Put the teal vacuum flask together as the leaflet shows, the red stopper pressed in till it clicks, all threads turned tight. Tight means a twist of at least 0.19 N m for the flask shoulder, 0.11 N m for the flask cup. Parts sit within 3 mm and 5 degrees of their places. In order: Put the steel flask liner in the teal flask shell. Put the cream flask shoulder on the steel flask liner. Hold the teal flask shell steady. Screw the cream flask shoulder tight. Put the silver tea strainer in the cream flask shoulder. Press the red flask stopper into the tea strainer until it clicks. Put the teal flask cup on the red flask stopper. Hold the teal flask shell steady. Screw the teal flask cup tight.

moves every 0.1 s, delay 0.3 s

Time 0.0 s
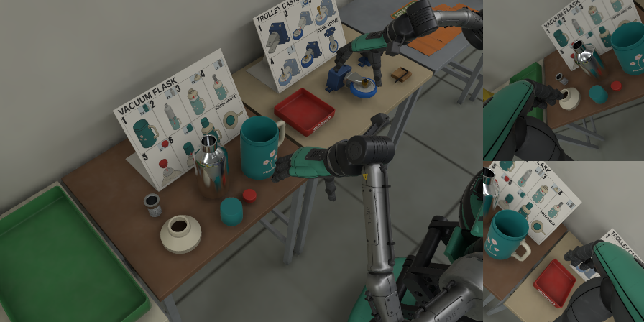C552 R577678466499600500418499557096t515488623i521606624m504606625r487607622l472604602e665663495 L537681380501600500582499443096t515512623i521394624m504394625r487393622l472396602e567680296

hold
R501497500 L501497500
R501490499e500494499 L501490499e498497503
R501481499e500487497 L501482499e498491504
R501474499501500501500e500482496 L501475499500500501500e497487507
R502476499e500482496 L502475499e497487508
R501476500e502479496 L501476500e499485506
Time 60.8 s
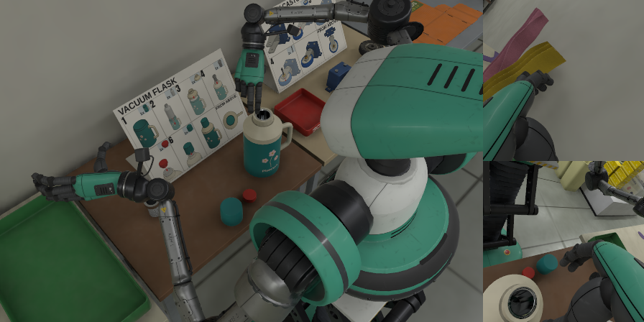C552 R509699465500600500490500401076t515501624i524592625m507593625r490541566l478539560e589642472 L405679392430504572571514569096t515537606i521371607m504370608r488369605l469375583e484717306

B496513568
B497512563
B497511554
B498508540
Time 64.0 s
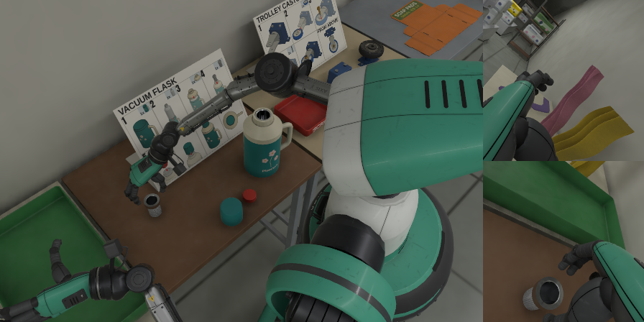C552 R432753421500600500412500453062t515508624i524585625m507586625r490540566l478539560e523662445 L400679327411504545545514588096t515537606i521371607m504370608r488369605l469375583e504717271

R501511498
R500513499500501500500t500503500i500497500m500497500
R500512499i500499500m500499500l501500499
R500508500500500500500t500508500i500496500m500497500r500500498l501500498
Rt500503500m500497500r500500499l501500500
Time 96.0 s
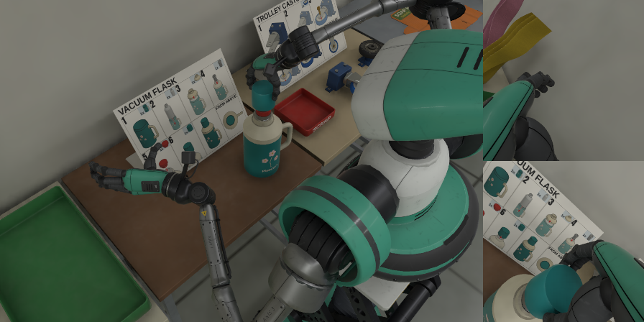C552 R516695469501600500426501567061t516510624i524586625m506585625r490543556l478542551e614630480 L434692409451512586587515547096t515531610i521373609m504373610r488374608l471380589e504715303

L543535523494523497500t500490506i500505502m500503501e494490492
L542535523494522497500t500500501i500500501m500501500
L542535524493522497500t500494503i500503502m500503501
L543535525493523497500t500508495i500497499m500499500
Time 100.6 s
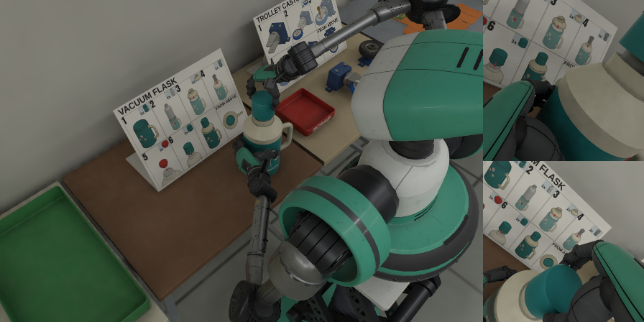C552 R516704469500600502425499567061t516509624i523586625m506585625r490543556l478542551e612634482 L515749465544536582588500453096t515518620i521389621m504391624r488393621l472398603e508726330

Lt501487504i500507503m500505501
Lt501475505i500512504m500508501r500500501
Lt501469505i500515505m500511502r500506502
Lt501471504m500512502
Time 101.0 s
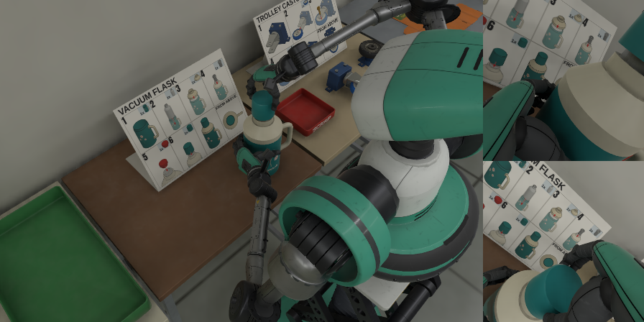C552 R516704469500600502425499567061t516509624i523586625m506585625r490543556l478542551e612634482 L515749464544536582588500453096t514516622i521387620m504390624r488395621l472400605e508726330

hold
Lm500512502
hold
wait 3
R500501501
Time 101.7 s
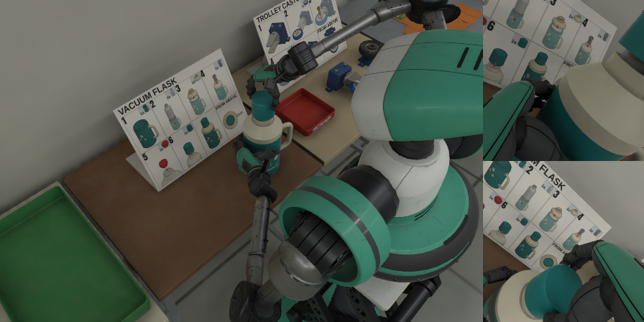C552 R516704469500600502425499567061t516509624i523586625m506585625r490543556l478542551e612634482 L515749464544536582588501453096t515512623i521390621m504391624r488394622l472396603e508726329

R500503501
R501505501
R501507500
R500508500
R500508500
R500507500
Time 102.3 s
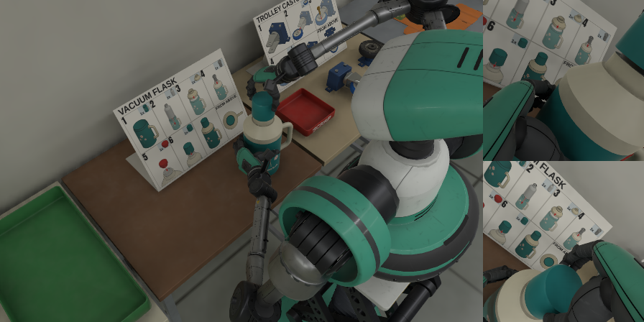C552 R516706470500600502425499567061t515509624i523586625m506585625r490543556l478542551e612634482 L515749464544536582588501453096t515512623i521390621m504391624r488394622l472396603e508726329

R500506500
R500504500
R500502500
hold
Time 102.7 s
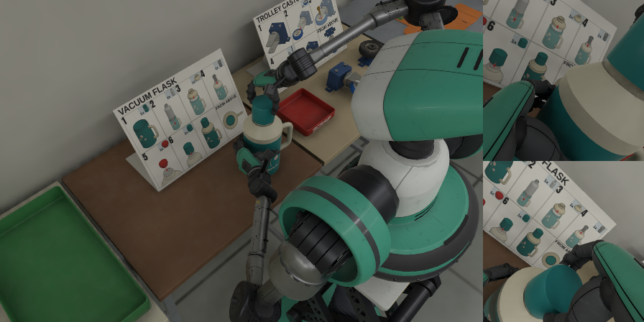C552 R516709469500600502425499567061t515509624i523586625m506585625r490543556l478542551e612636482 L515749464544536582588501453096t515512623i521390621m504391624r488394622l472396603e508726329

R500502500500501500500
R500502500500508500500
R500502500500517500500 Lt500473504i499513504
R500502500500531499500e470494494
R499502500500544499500
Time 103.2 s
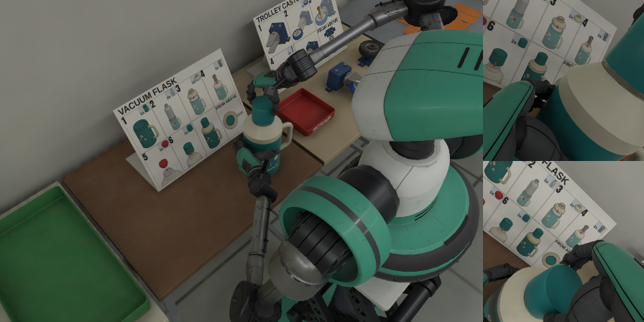C552 R516710470500600502426499567061t515509624i523586625m506585625r490543556l478542551e611636482 L515749464544536582588501453096t515512623i521390621m504391624r488394622l472396603e508726329

R498502500501552499500
R499502500501555499500
R499502500501556499500
R499502500500556499500e459507482
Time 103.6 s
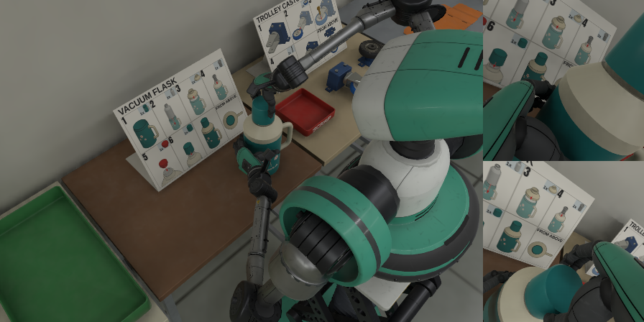C552 R516710470500600501460499592061t515509624i523586625m506585625r490543556l478542551e600634480 L515749464544536582588501453096t514512623i520389621m504391624r487394622l472396603e508726329

R499502500500556500500e463504480
R498501500501557500500
R498501500500557499500
R499501501500556499500
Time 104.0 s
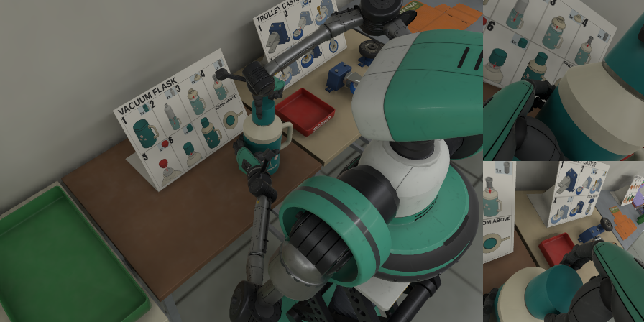C552 R516710470501600501539499592061t514509624i523586625m506585625r490543556l478542551e581637473 L515749464544536582588501453096t514512623i520389621m504391624r487394622l472396603e508726330

R499501501500556500500e487518495
R499501501500556500500 Lt499473504m501513502r501505501
R500501501500557500500t504530495m500483496
R500501501500557500500
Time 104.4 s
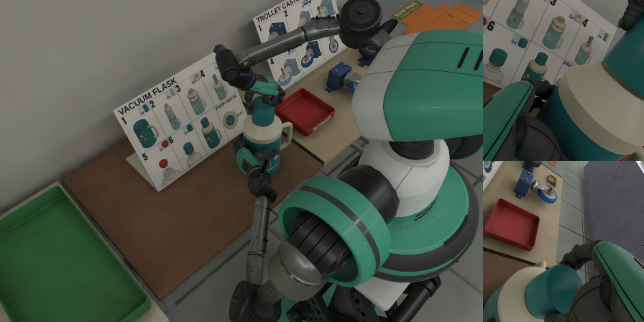C552 R515710470502600500590499543061t514510624i523586625m506586625r490543556l478542551e571643468 L515749464544536582588500453096t514512623i520389621m504391624r487394622l472396603e508726329

R500501502499556500500
R500501502499556501500e526501519
R501501502500557501500
R501501501500557500500
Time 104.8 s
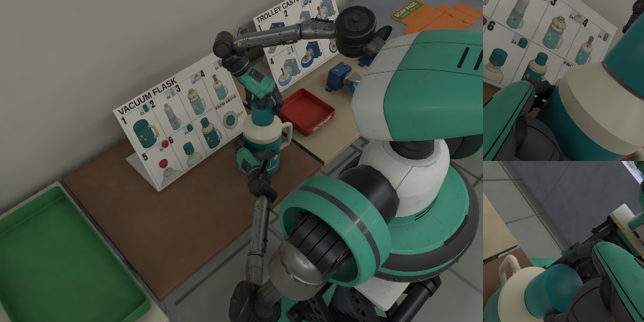C552 R515710470501600499588499453061t515510624i523586625m506586625r490543556l478542551e571649470 L515749464544536582588500453096t515512623i521389621m504391624r488394622l472396603e508726330

R501501501499557500500
R501500501499557501500
R501500501500557501500
R502500501500557501500
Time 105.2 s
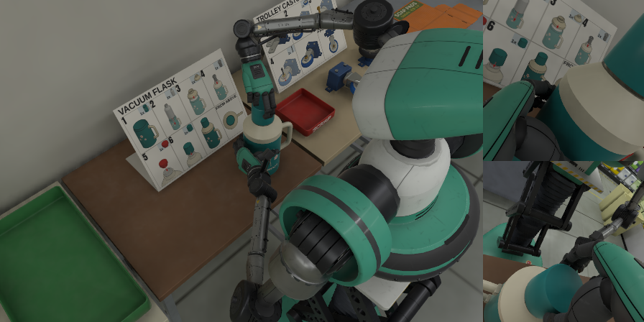C552 R516710470500600500526500404061t516510624i523586625m506585625r490543556l478542551e585649478 L515749465544536582588500453096t514512623i521389621m504391624r488394622l472396603e509725330

R502500500499554501500
R501500500499550501500
R500500500500538501500
R500500500500525501500t501523497i499489500m500488498
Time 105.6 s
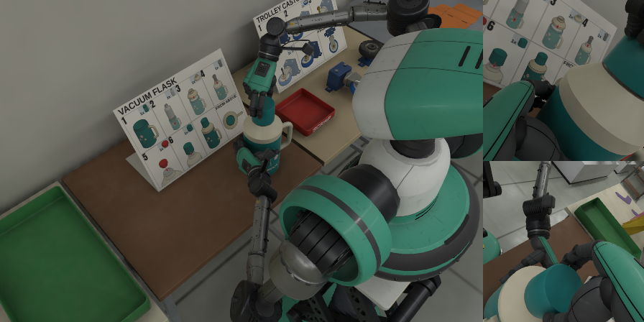C552 R516711470499600501447500415061t516510624i523586625m506585625r490543556l478542551e607645484 L515749465544536582588500453096t514512623i521390621m504391624r488394622l472396603e509725330

R500500500500512501500t500508500i500496500m500496500
Rt500499500i500501500m500501500
R500500500500501500500t500499500i500501500m500501500
Rt500499500i500502500m500502500
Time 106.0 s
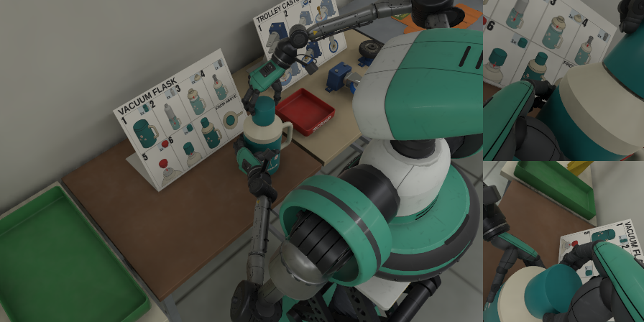C552 R516711470499600501410499457061t516509624i523586625m506585625r490543556l478542551e617637483 L515749465544536582588500453096t514512623i521390621m504391624r488394622l472396603e509725330

Rt500498500i500502500m500502500
Rt500494500i500506500m500506500r500499501l500499501
Ri500505500m500505500r500499502 Lt499474504i500512503m500513502r500506501
Rt499497500i500502500m500502500r500498506l501498505
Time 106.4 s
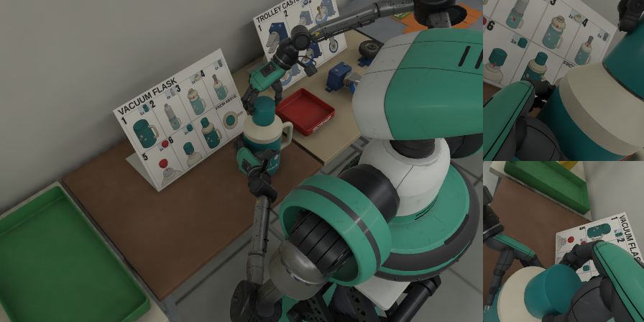C552 R516711470499600501408499461066t516507624i524588625m506588625r490543556l478542551e618636483 L515749465544536582588500453096t514512623i521390621m504391624r488394622l472396603e509725330

Ri500498500m500499500r500499504l501499504
R500500500500498500500t499497500i500502500m500503500r500498507l501498504
R500500500500492500500i500503500r500499505l500500504
R500499500500484500500t500497500l500500504
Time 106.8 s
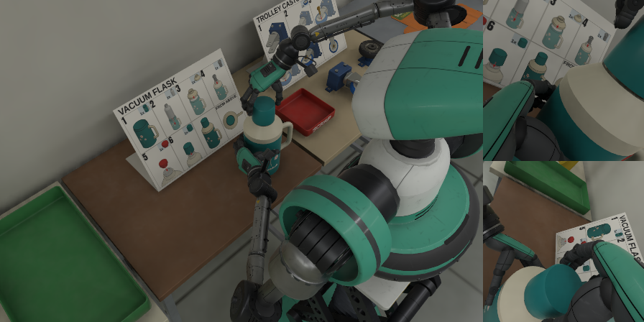C552 R516711470498600501408499461076t516502624i524593625m506592625r490541559l478540554e618636483 L515749465544536582588500453096t514512623i521390621m504392625r488395622l472396603e509725330

R500499501500470500500r500500502
R500500501500457500500
R499500500499449500500
R498499500499445500500
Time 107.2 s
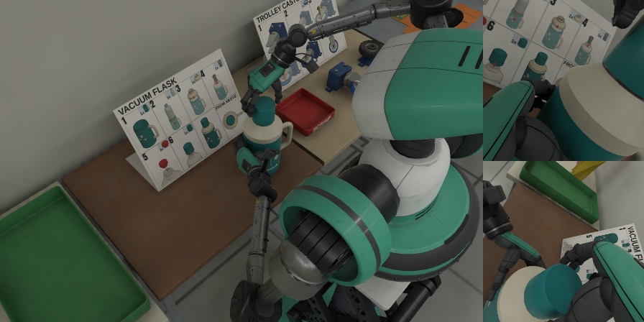C552 R516711470499600501416499445081t515499624i524595625m506595625r490540565l478539559e617639484 L515749465544536582588500453096t514512623i521390621m504392625r488395622l472396603e509725330

R498499500500444500500
R498500499500444500500
R499500499501444499500
R499500499501444499500
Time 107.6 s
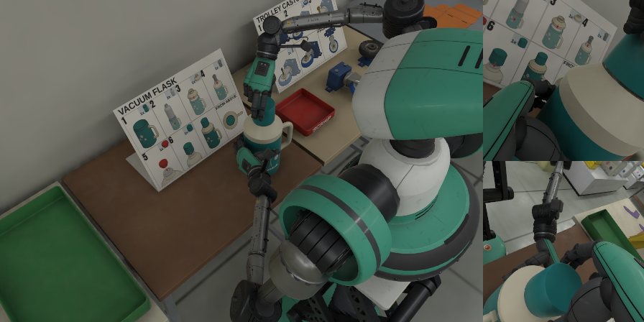C552 R516710471498600499477499403082t515498624i524595625m506595625r490540566l478539559e602648484 L515749465544536582588500453096t514512623i521390621m504392625r488395622l472396603e509725330

R499499499501444499500
R499499499502444499500e465494477
R499499499502444500500
R499499499502444500500 Lt500474504i499511503r500506501
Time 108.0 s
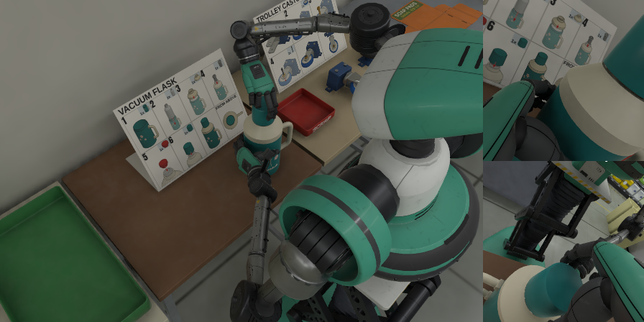C552 R516711470499600498555499417082t515498624i524595625m506595625r490540566l478539559e581651477 L515749465544536582588500453096t514512623i521390621m504392625r488395622l472396603e509725330

R500499500502444500500
R500500500502444500500
R500499499501444500500
R500499499501444500500e512475502
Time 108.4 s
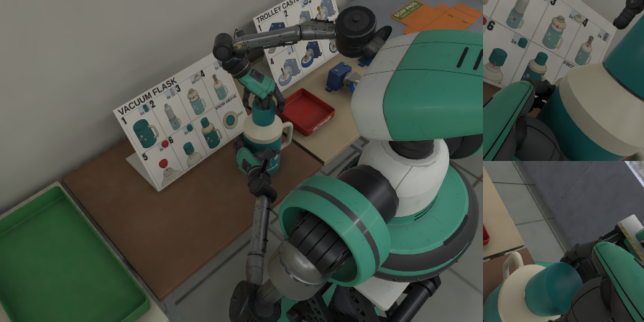C552 R515711470500600498599500484082t515498624i524595625m506595625r490540566l478539559e570649469 L515749465544536582588500453096t514512623i521390621m504392625r488395622l472396603e508726330

R501499500501445500500e516467501
R501499500500445500500
R502499499500445500500
R502500499500445501500
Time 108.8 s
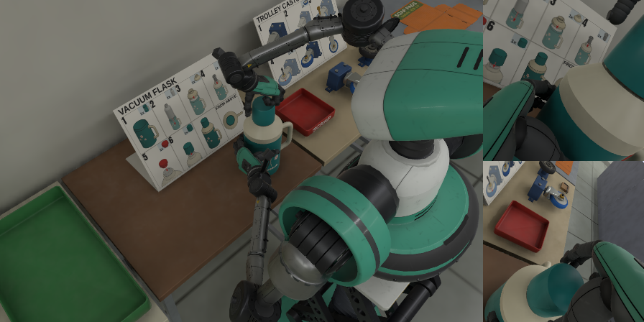C552 R515711470501600500579500562082t515498624i524595625m506595625r490540566l478539559e573641469 L515749465544536582588501453096t514512623i521390621m504392625r488395622l472396603e508726330

R502499500499447501500
R501499500499452500500
R501499500500464500500
R501500500500476501500
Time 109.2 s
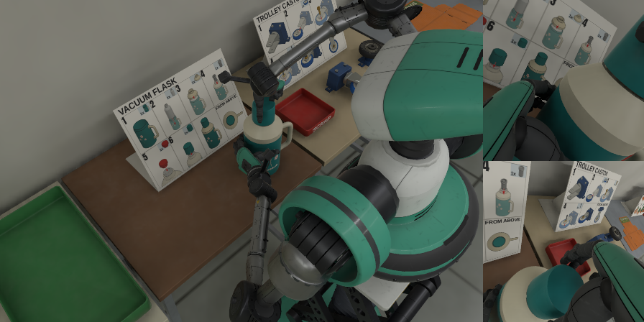C552 R516711469500600500509500600082t515498624i524595625m506595625r490540566l478539559e585632473 L515749465544536582588501453096t514512623i521390621m504392625r488395622l472396603e508726330

R500500500500488501500
hold
hold
Lt500475504i500510503m500513502r500507502
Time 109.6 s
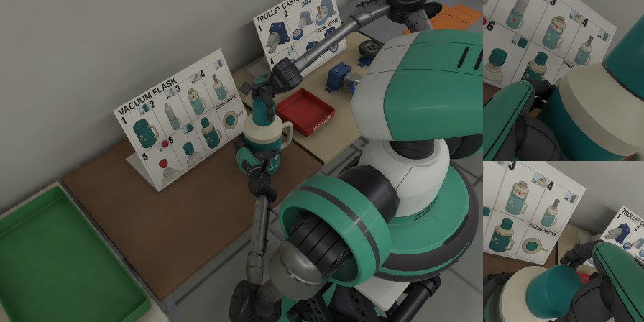C552 R516710469500600500461500592082t515498624i524595625m506595625r490540566l478539559e598631478 L515749465544536582588501453096t514512623i521390621m504392625r488395622l472396603e508726330

Rt500503500i500497500m500497500
R500500502t500504500i500498500m500498500
R500500503t500512501i500494501m500494500r500500498l501500498
R500500503t500503500i500496500m500496500r500500501l501500500
Rt500504500i500496500m500495500r500500501
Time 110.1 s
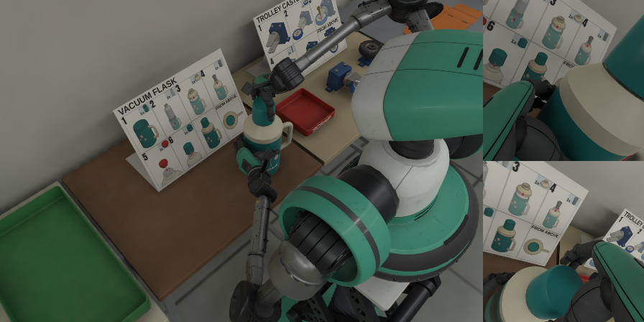C552 R516710469500600500461500592081t515499624i524594625m506595625r490540566l478539559e599631479 L515749465544536582588501453096t514512623i521390621m504392625r488395622l472396603e508726330

Rt500497499i500498499m500495500l500500501
Ri500496500m500495500
Ri500495500m500495500
Ri500494500m500495500
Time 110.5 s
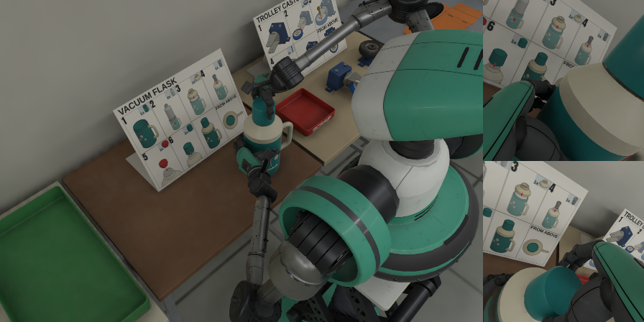C552 R516710470500600500461500592069t515504625i524588626m506589625r490540566l479539559e599631479 L515749465544536582588501453096t515512623i521390621m504392625r488395622l472396603e508726330

Ri500495500m500495500
Rt500503501i500499500m500499500
Rt500515500i499495500m500495499r500500498l500500499
Rt501526499i499490499m500490498r500500497l500500497
Rt501532496i499485498m500485496
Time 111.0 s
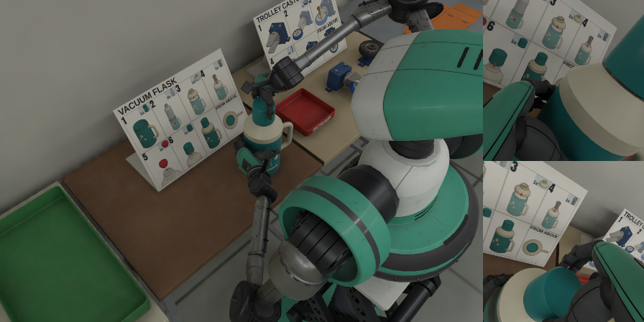C552 R516710471500600500461500592066t515502624i524583625m506583625r490540566l479539560e599631479 L515749465544536582588501453096t514513623i521390621m504392625r488396622l472396603e508726329

R500499500500501500500r500500497
R500499500500507500500t502531496i499484498m500484496r500500497l501501498
R500499500500516500500l501501498
R500499500500529500500r500500497l501501498
R500499500500541500500r500500497l500500498
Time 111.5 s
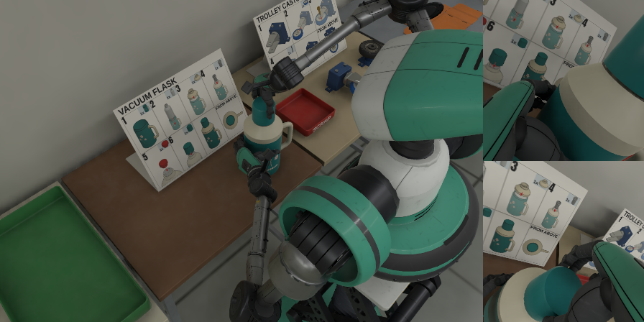C552 R516710470500600500461500592061t515506624i524582625m506582625r490540563l479539557e599631479 L515749465544536582588501453096t515513623i521390621m504392625r488396622l472396603e508726330

R499499499500549500500
R499499499501552499500r500501497l500500498
R499499499501553499500
R500500500500554499500e470506483
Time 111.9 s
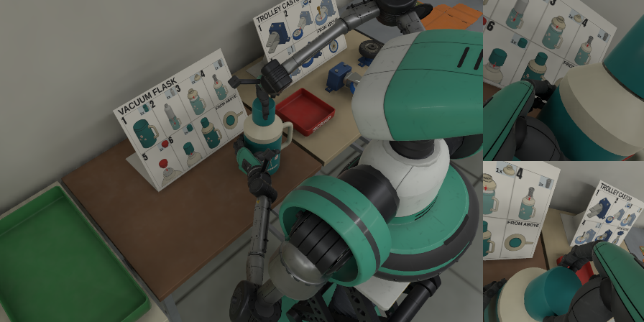C552 R516711471500600500500500600061t514506624i524582625m507582625r490540560l479540554e590632476 L515749465544536582588501453096t515513623i521390621m504392625r488396622l472396603e508726330

R500500500500554500500t504531496m499484497r499501499l500501499
R499499500500554500500
R499499500500554500500e487516495
R499500500500554500500t504530496i498484498r500501499l500501499 Lt498476504r501506501
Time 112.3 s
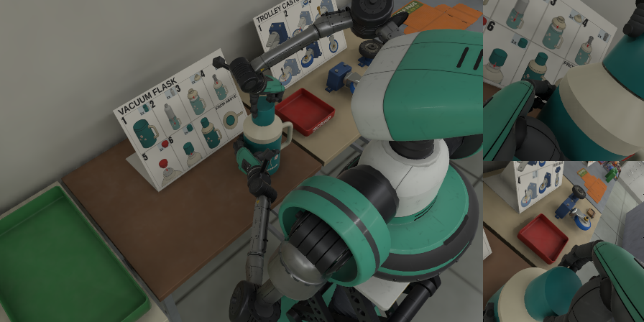C552 R516711470500600500570500571061t514506624i524582625m507582625r491541557l479540552e576637470 L515749465544536582588500453096t515513623i521390621m504392625r488396622l472396603e508726330

R499500500500555500500 Lt498472505i500514505m500517502l500503502
R500500500500555500500
R500500501500554501500
R499500502500554501500
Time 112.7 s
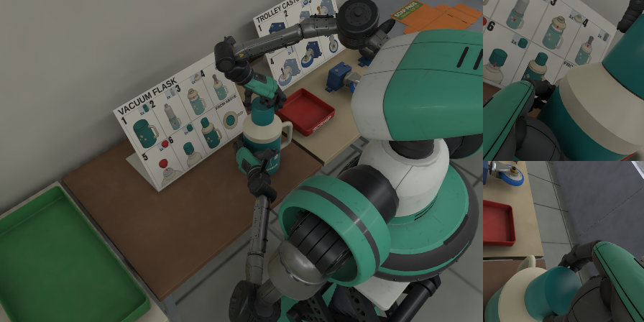C552 R516711470500600500600500500061t515506624i524582625m506582625r490542556l478542552e570643467 L515749465544536582588500453096t515512623i521390621m504392625r488396622l472396603e508726330

R500500502500554501500e528499519 Le499500500
R500500501500555501500 Lt497473505r501506501
R500500501500555501500
R500500502500555501500
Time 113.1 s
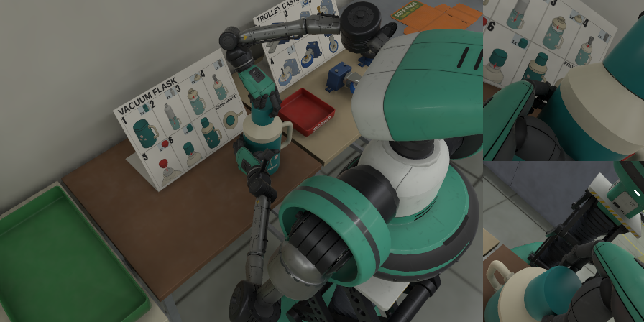C552 R516711470501600501570500428061t516506624i524583625m506582625r490542556l478542551e575647472 L515749465544536582588500453096t515512623i521390622m504392625r488396622l472399604e508726330

R500500502500555501500
R500500502500554501500t500530496r500501500
R500500502500552501500
R500500502500547501500
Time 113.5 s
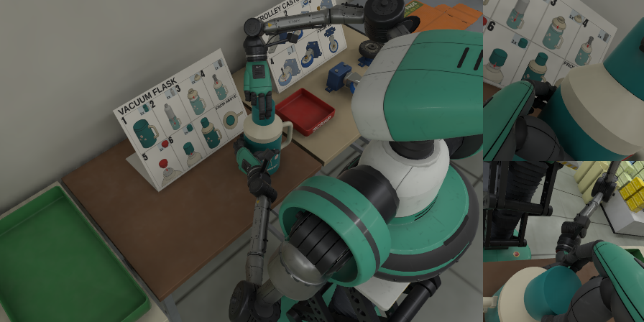C552 R516711470501600501497501400061t517506625i524583625m506582625r490542556l478542551e592645481 L515749465544536582588500453096t514512623i521391622m504392625r488396622l472399604e508726330

R500500501500536501500
R500499501500524501500e517490498 Li499512504r500507502
R499499501500512501500t508531496
R498499502500505501500t512531496i497486498
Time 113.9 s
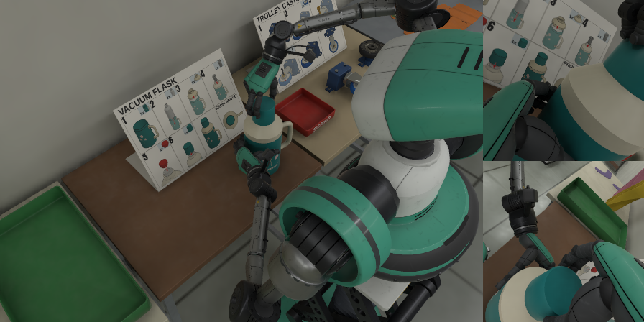C552 R516711470501600500436501423061t514506624i524583625m506582625r490543556l478542551e610640483 L515749465544536582588500453096t514512623i521391622m504392625r488396622l472399604e508726330

hold
R499499501t514531496
R499499501501502500500 Lt501475504r500504501
R499499501501507500500t514532496
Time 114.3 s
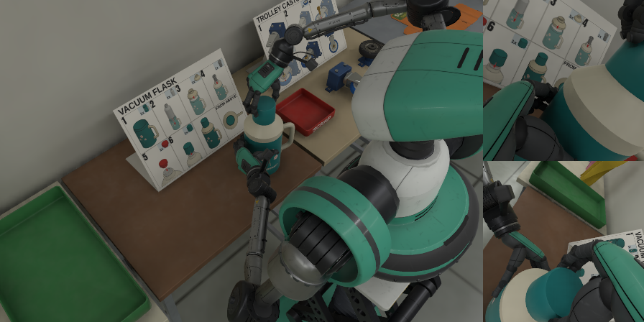C552 R516711470500600499417500444060t508506624i525581625m507582625r490543556l478542551e614637483 L515749464544536582588500452096t513511623i521392623m504394626r488398623l472399604e507725329

R499499500500512500500
R499499500500514500500t515532496 Lt502474504
R499499500500514500500
R499499499500510501500t517533496m499486497
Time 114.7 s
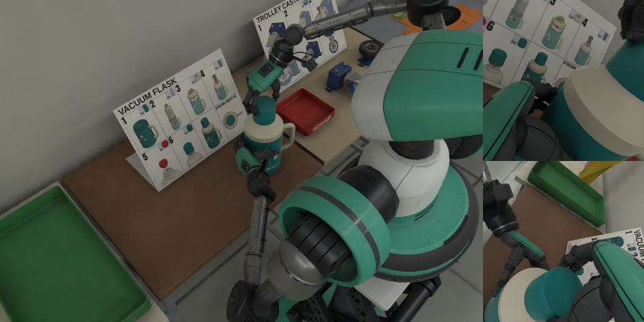C552 R516711470500600500415500447060t510506624i525581625m507581625r490543556l478542551e614636483 L515749464545536582588500452096t513510623i521392623m504394626r488398623l472399604e507725329

Lt503473504i499508502m500513501r499501500
R499501499 Lt503477504i499507502m500509501r499497499l500501501
Lt503483503i500504501m500506500r499496498
Rt512526498i497490499m499491498 Lt502490502i500502501m500504500r500497499
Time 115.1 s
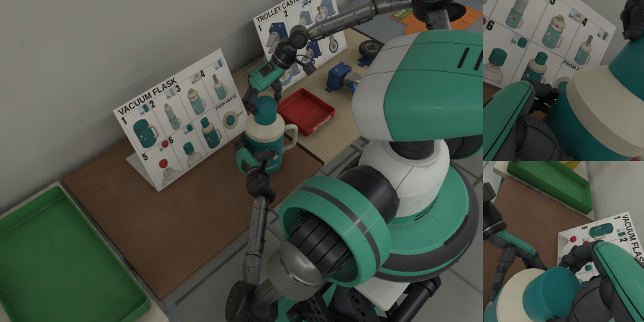C552 R516711471500600500408500461061t511504624i524580625m506580625r490543556l478542551e615632481 L515749464545536581587500451096t513508624i521395624m504398626r488401624l472399604e506725329

Rt504509501i499497500m500497500 Lt500497501i500501500m500501500r500501500l500499499
Rt500499500i500501500m500501500 Lt499500500i500500499m500499500r500503501l500497499
Rt500499500i501502500m500502500 Lt500501500i500499499r500501501l500496498
Rt501500500i501503500m500503500 Lt501500500i500498499m500498500r500499500l499495498
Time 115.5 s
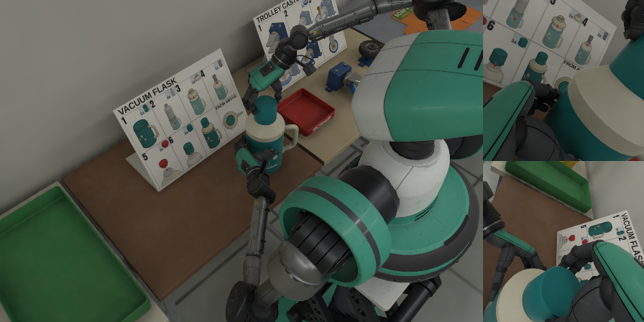C552 R516711471501600501408501461061t512504624i524580625m506580625r490543556l478542551e615632481 L515749464545536582587500452096t514508624i520395624m504398626r487398622l472402605e506725329

Rt502500500i500503500m500503500 Lt501501500i500497499m500497500r500497500l499497498
Rt503498500i500507500m500507500r500499501l500499501 Lt501504498i500494496m500493497r500493497l500496497
Rt505499501i499508500m500508500r500499502l500500503 Lt501514493i500488493m500487493r500489495l501490493
Rt506500501r500498506l500499504 Lt501515491i501489493m500488493
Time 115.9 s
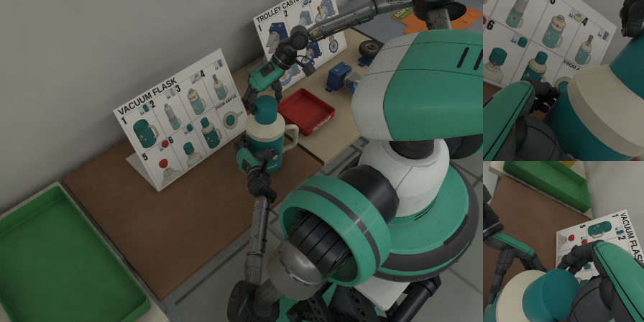C552 R516711471500600500407500462067t509500624i524582625m506581626r490543556l478542551e615632481 L515749464545536582588500452096t513511623i520394623m504397626r487399623l472398604e507725329

Rt507502501r500499504l501498506 Lt501509495i501493496r500489494
Rt505504501r500497504 Lt498502499i500499500
Rt504505501r500498503l500499502 Li500501501l499496497
Rt502506501r500499503l500500502 Lt501499499r500498499
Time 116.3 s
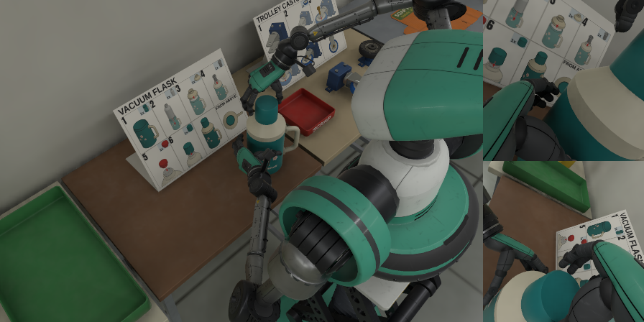C552 R516711470500600500407500462078t513496624i524590625m506589626r490542558l478542553e615632481 L515749465544536582588500453096t514523618i521383617m504385620r487389619l473393600e508726330

Rr500500502 Ll499496497
Rt501506501r500500502 Ll499496497
Rt500506501r500500502 Lt501500500l499496497
Rr500501501l501499501 Ll499497497
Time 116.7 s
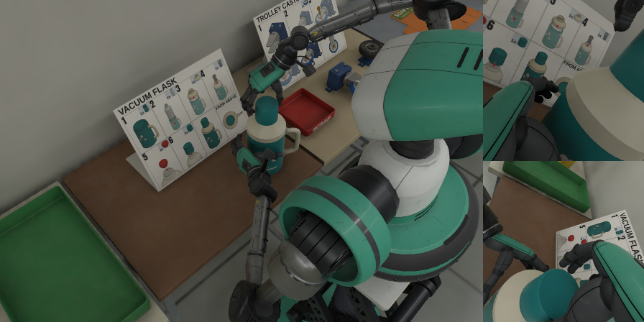C552 R516711470500600500407500462078t517497624i524590625m506590626r490539563l478540558e615632481 L515749465544536582588500453096t512524617i521382617m504382619r487382615l473390598e508726330

Rt499505500r500501501
hold
Rt499504500
Rt499499501i500504500m500505500 Lt500503498i500497498m500497498r500497498l500496497
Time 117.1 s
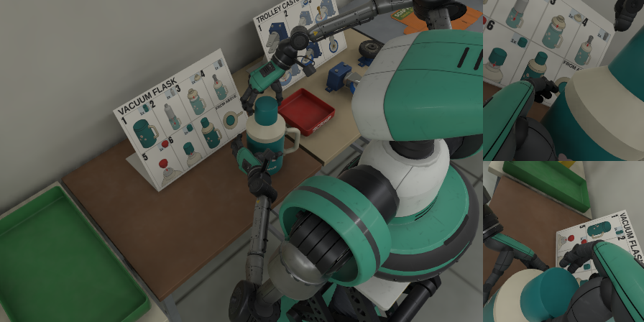C552 R516711470500600500407500462076t517500625i524590625m506590626r490539565l478540559e615632481 L515749465544536582588500453096t515524616i521383617m504382619r487382615l472386595e508726330

R500497500t499495501i500506500m500506500 L498498496t499509494i500492494m500492493r500491493l498492492
R500492500t499495501 L495496492t500512490i500488490m501488490r500489491l497488488
R499483499t500497500 L491493484t500509492
R499475499 L488490478r500495495
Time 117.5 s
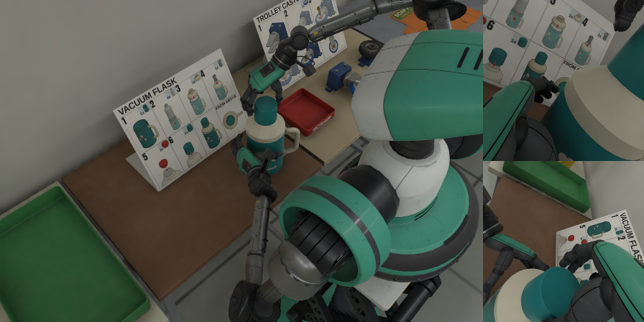C552 R516711470500600500407500462076t516500625i524591625m506591626r490540566l479539560e615632481 L515749465544536582588500453096t515524616i521382617m503382618r487381615l472388596e508726330

R499465499 L485488472t500501498m500498498l499497496
R500459499t500501500 L484486468
R500457500t500502500 L483485467e484480468
R500461500t500503500 L483486468e484478469
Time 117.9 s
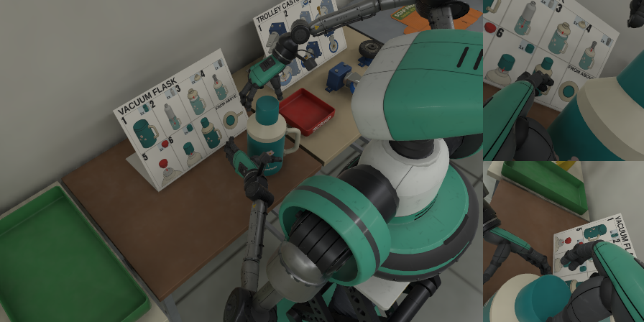C552 R516705470499600500407499462087t515494625i524596625m506596626r490540566l479539560e617630480 L512746458544536582588500453096t515536607i521371607m504370609r487371606l469376585e505723323

R500470500t500502499 L484487471e488479472
R500481500500500499500 L487489476e492481476
R500491501 L491491483e495486483
R500497500 L495495489e497491489
